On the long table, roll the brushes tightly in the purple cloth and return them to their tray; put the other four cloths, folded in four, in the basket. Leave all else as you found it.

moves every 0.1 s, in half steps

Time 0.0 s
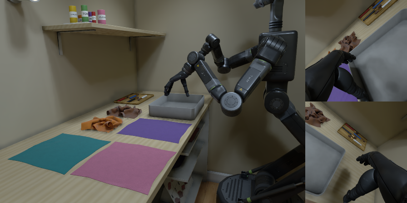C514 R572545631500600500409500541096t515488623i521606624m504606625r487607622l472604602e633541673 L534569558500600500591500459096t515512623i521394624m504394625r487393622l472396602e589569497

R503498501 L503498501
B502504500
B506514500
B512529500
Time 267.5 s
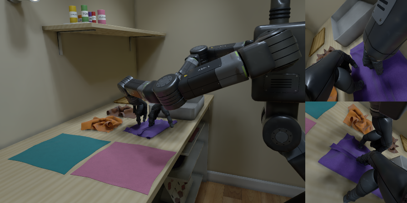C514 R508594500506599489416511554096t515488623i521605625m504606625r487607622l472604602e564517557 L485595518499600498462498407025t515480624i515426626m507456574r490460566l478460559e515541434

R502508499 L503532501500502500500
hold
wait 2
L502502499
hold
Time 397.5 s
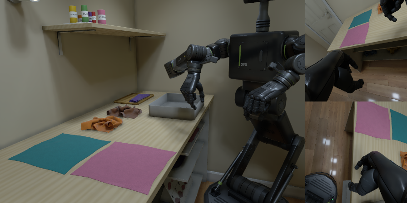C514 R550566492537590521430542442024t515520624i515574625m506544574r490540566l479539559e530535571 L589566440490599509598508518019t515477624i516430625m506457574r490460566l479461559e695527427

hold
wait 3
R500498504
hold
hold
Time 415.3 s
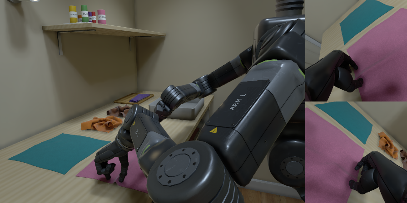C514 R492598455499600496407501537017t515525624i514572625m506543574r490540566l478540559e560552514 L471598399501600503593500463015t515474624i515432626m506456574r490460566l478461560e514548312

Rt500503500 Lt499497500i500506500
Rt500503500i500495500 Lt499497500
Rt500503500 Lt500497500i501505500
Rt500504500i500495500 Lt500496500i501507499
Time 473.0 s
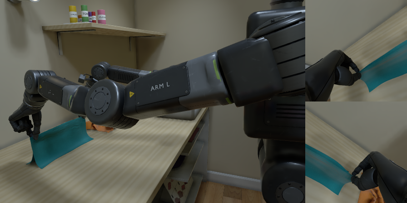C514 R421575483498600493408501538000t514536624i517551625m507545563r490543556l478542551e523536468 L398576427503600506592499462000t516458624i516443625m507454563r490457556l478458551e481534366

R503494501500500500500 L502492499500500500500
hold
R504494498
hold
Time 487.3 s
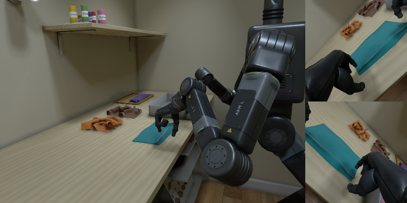C514 R531586517493600498401493514031t515515624i515578626m507544574r490540566l479539560e615578554 L513587463494600505581508442031t515485625i515422626m506457574r490459566l479461559e544574375

R470490506499472498500 L498488510496528502500
R468492507499470498500 L498490510496530502500
R467494505501468497500 L498490510496532502500
R467494505501466497500 L496490511494534502500
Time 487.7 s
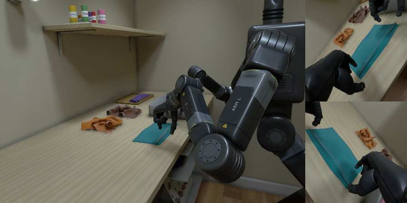C514 R524584519495600498400495493031t515515624i515578626m507544574r490540566l479539560e610574559 L512585465493600503567506426031t515485625i515422626m506457574r490459566l479461559e539570374

R466494506501464497500 L497492512496534502500
R464494507499464498500 L499492513496536502500
R464492507499464498500 L499492513494536502500
R464492507501464497500 L497492514494538502500
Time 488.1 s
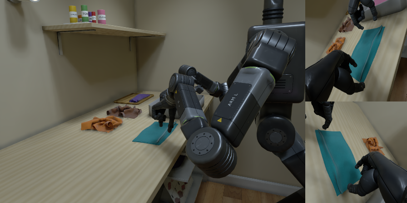C514 R517583520498600497405497468031t515515624i515578626m507544574r490540566l479539560e603569563 L512583467492600501546504411031t515485625i515422626m506457574r490459566l479461559e534566373

R464492507501464497500 L498494516496538502500
R465494504499464498500 L500494515497536503500
R465494500499464498500 L501496517497536503500
R467496495499466498500 L504496520497534503500
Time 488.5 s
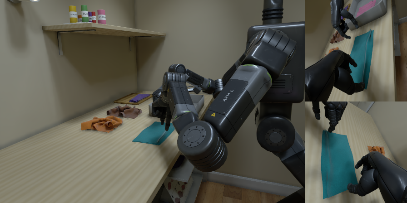C514 R510582521501600497417499445031t515515624i515578626m507544574r490540566l479539560e594564564 L511583471490600500521502402031t515485625i515422626m506457574r490459566l479461559e529562375

R467498488502466499500 L506498524497534503500
R468500481502466499500 L507498525497534503500
R470502471500468500500 L509500531499532503500
R473506464500470500500 L511504536499530503500
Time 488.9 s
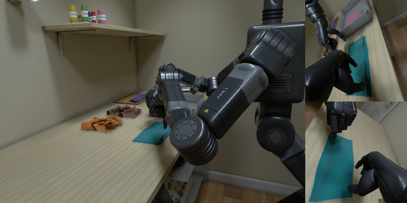C514 R503583517502600498432500427031t515515624i515578626m507544574r490540566l479539560e585561561 L512583476488599501497500400031t515485625i515422626m506457574r490459566l479461559e525561380

R474508459501472502500 L513508540500528504500
R475508458501474502500 L516508541500528504500
R476508460501476502500 L515508539502526504500
R478506459501476502500 L515506539502524504500
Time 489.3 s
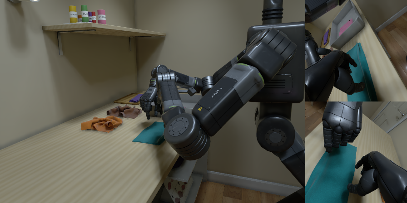C514 R498585509502600499447500415031t515515624i515578626m507544574r490540566l479539560e576559555 L515585484486599503478500402031t515485625i515422626m506457574r490459566l479461559e522561387

R479506461501476502500 L514508537502522504500
R480506463501476502500 L513506536502522504500
R485506470500482500500 L512504528502518504500
R494502485500492500500 L506500513
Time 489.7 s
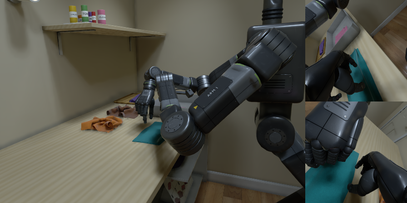C514 R493586501502600500461500408031t515515624i515578626m507544574r490540566l479539560e569557549 L517586491484599506464500407031t515485625i515422626m506457574r490459566l479461559e521562394

hold
R503496501 L503498501500500500500
hold
hold
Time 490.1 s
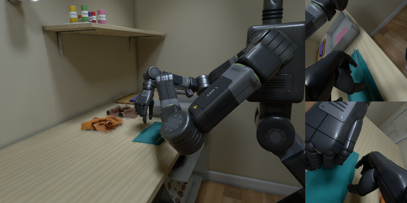C514 R493586501502600499462500407031t515515624i515578626m507544574r490540566l479539560e569557549 L517586492484598506462500407031t515485625i515422626m506457574r490459566l479461559e521562395

hold
L502498499
R504498500 L504498498
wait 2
R502498499 L502498499
hold
R500500500 L500500500
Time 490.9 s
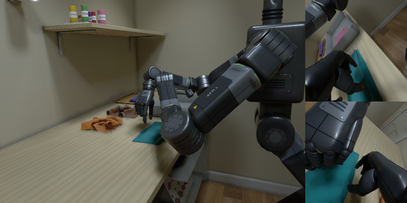C514 R493587501502600499462500408031t515515624i515578626m507544574r490540566l479539560e569557549 L517586492484598506463500407031t515485625i515422626m506457574r490459566l479461559e521562395

R496514502500498500500 L493518505500498500500
R493530503500496500500 L487536510
R493538503 L487544510500498500500
R494534502 L490538507
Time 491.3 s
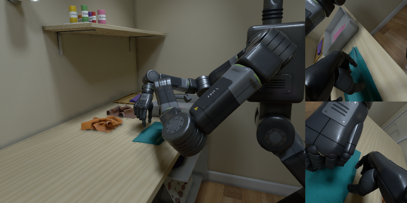C514 R492592502502600499464500407031t515515624i515578626m507544574r490540566l479539560e569558548 L515592493484599506464500407031t515485625i515422626m506457574r490459566l479461559e522563395

R503526501 L500528500
R506520499 L509518496
R508514499 L517510493
R507512497 L517506493
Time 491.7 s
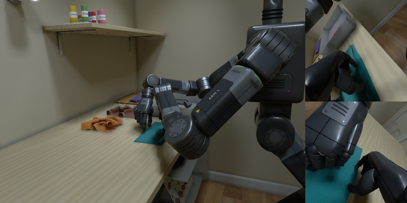C514 R492597501502600499464500407031t515515624i515578626m507544574r490540566l479539560e570560547 L516597493484598506464500407031t515485625i515422626m506457574r490459566l479461559e524565394

R506512498 L513508494
R504512500 L509510496
R503508501 L506508498
R503508501 L504506498
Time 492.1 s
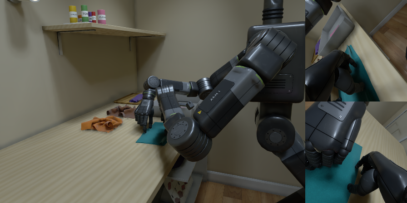C514 R493598501502600499464500407031t515515624i515578626m507544574r490540566l479539560e570560547 L517598492484598507464501407031t514485625i514422625m506457574r490459566l479461559e525566393

L502506499t501499500
hold
Lt502499500i501499500
Rt500505500i500495500 Lt501495500i501505500
hold
Ri500494500 Lt501495500
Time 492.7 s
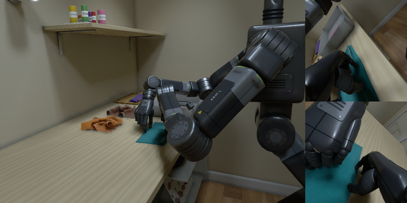C514 R493598501501600500464500407028t515516624i515575626m507544574r490540566l479539560e570560547 L517598492483598507464501407028t514483625i514424625m506457574r490459566l479461559e525566393

Rt500505500i500494500 Lt501495500i501505500
Ri500494500 Lt501495500i501505500
Rt500505500i500493500 Lt501495500i500506500
Rt500505500i501493500 Lt501494500
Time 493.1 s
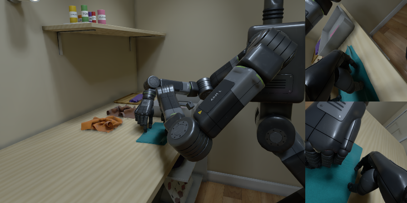C514 R493598501501600500464500407024t515518625i515570626m507544574r490540566l479539560e570560547 L517598492484598507464501407025t514481625i514426626m506457574r490459566l479461559e525566393

Rt500506500i501493500 Lt501494500i500506500
Ri501493500 Lt501494500i501507500
Rt500506500i501493500 Lt501493500i501507500
Rt500507499i501493499 Lt501493500i501508500
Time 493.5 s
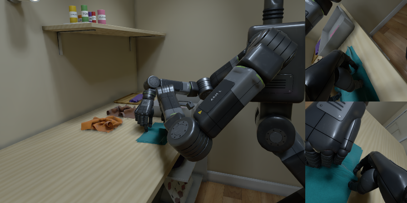C514 R493598501501600500464500407017t515521625i516562626m507544574r490540566l479539560e570560547 L518598492484598507464501407018t514477625i514431626m507457574r490459566l479461559e525566393

Rt500507499i501492499 Lt501493499i501508499
Rt499507500i500494500 Lt501493499i501509499
Ri500495500 Lt500494499i501508499
Rt499505500i500495500 Lt500496500
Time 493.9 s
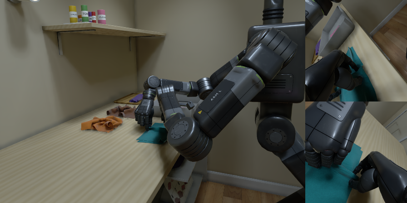C514 R493598501502600500464500407008t516526625i516554626m507544574r490540566l479539560e570560547 L518598493484598507464501407006t515468624i515438626m507457574r490459566l479461559e525566393

Rt500502500i501494499 Lt500497500i501506500
Ri501495499 Lt501497500i501506500
Rt499505499i500498499 Lt500496500i501507500
Rt500515496i502489496m500500498r500500499l500501499 Lt500496500i501508499
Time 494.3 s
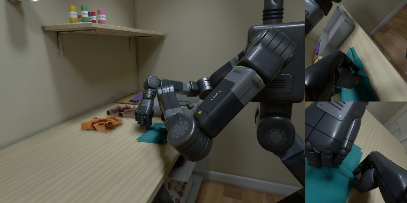C514 R493598501502600500464501407005t516526625i517549625m507544574r490540566l479539560e570560547 L518598493484598508464501407000t515465624i516442627m507457574r490459566l479461559e525566393

Rt502527492i504479490m500500497r500500497l500500497 Lt500496500i501506499
Rt503534488i506473485m500500497 Lt500495500i500502499
Rm500500497r500500497l501500497 Lt500494500
Rt503531488m500500497r500500497 Lt500493499
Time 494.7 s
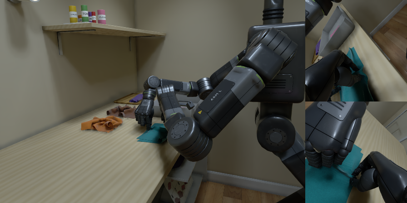C514 R493598501502600500464500407000t515531624i518545624m507544570r490540562l479539556e570560547 L518598493484598507464501407000t515462625i516443626m506457574r490459566l479461559e525566393

Rt503531488i505476486m500500497r500500497l501501498 Lt500492499
Rt503531488i505475485m500500497r500500497l500500498
Rt503531488m500500497r500500497l500500498 Lt502487495i503513495m500500499r500500499l500500499
Rm500500497l500500498 Lt503477490i504524490m500500497r500500497l500500497
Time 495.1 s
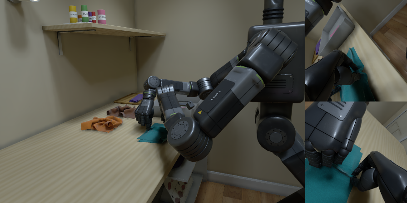C514 R493598501502600500464500407000t515532624i518546624m507544566r491540559l479539553e570560547 L517598492483598507464501407000t515459625i516443626m507456574r490459565l479461559e525566393

Rm500500497r500501498l500501498 Lt504470485i506531485l501500497
Rt503531487m500500497 Lt503471486m500500497r500500497
Rm500501498l500501499 Lm500500497r500500497l501499497
Rr499501499l500501499 Lm500500497
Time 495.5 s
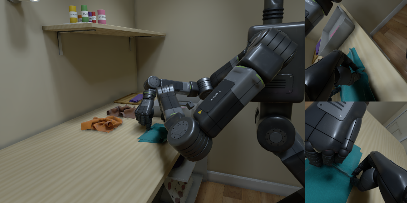C514 R493598501502600500463500407000t515532624i518546624m507544563r491541557l479540552e570560547 L518598493484598507464501407000t514458624i516444626m507456570r490459562l479461556e525566393

Lm500500497r500500497l500500498
Rr499501499l500501499 Lm500500497r500500497l500500498
Rr500502499 Lm500500497l500500498
Lm500500497r499499498l500499498
Rt503531488 Lm500500497
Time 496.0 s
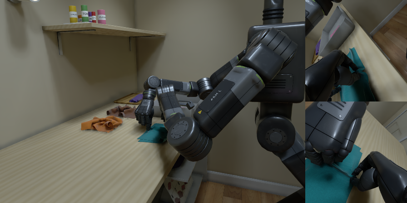C514 R493598501502600500463500407000t515532624i518546624m507545563r490543556l478542551e570560547 L518598493484598507464501407000t514458624i516444626m507456565r490459558l479460552e525566393

Rt502520493i503487493m500499502r500499502l500499501 Lm500499498l500499499
Rt501499499i499512501m500500506r500499504l501498505 Lm500499498r500499499l500499499
Rt500484500i498526502m500499510r500497507l500499506
Rt500481500i498531501m500499509r500498507l501498507 Lr500499499
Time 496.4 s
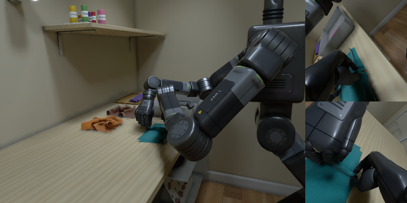C514 R493598501502600500464500407003t516531623i517555624m507544569r490541560l478540555e570560547 L518598493484598507464501407000t514458624i516444626m507455563r490458556l478459551e525566393

Rt499479500i498530499m500499504r500499505 Lr500499499
Rt499485500i499524499m499500502r500500502
Rt498489500i499516499r500500502l500500501
Ri500500501r500500501
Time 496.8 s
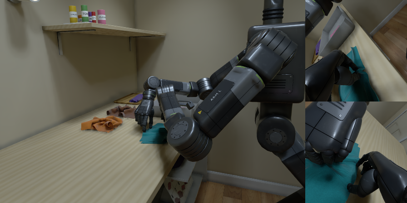C514 R493598501502600499464500407035t516515624i515586624m506543574r490540565l479539559e570561547 L518598493484598507464501407000t514458624i516444626m507455563r490457556l478459551e525566393

Rt498500500i500497501
Rt499512500i501488501m500500499r500500499l500500499
Rt500522498i501481499m501500497r500500497l501500497
Rt501531494i502473496
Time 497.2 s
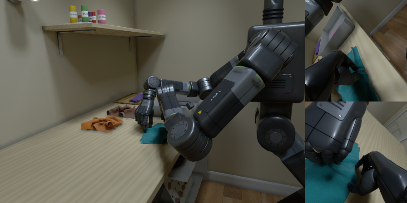C514 R493598501502600500463500407023t516522624i515576625m506543573r490540565l479539558e570560547 L518598493484598507464501407000t514458624i516444626m507455563r490457556l478459551e525566393

Ri502480496m500500497r500500497l501501497
Rt500510498i501491498m500500497r500500497l501501497
Rt499499502i500501501m500500497r500500497
Rt499496503i499504502m500500497r500500497l500500498
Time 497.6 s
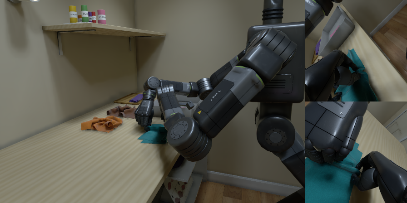C514 R493599501502600499464500407000t517542620i517559622m506544570r490540561l479540555e571561547 L518598493484598507464501407000t514458624i516444626m507455563r490457556l478459551e525566393

R500496500t499494503i499506502m500500497r500500497l500500498
R500484500498500496500i499506502m500500497r500501498l500501499
R506476498497500493500t499495502m500501499r499502500l500501500
R515476494495500489500t499489502i499503502m500500507r499500507l500499506
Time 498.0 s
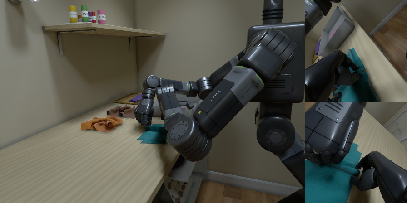C514 R493596501504600498464500407003t516536623i516565624m506544566r490541558l479541553e570560547 L517598493484598507464501407000t514458624i516444626m507455563r490457556l478459551e525566393

R522482490494500487500t499485501i499507501
R523492492498500490500t500482501i500512501
R519500494498500494500i500510500m500500502r500500502l500500502
Rt500493500m500500501
